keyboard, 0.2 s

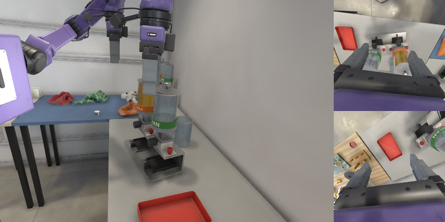R -28 96 424, 0 100 0, 3 0 100, 94. L -192 73 712, 0 100 0, -21 0 98, 94. Base. Camera 538, 3 36 93, 100 -8 0

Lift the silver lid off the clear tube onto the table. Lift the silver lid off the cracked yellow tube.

R> w1 B 55 2 3.9
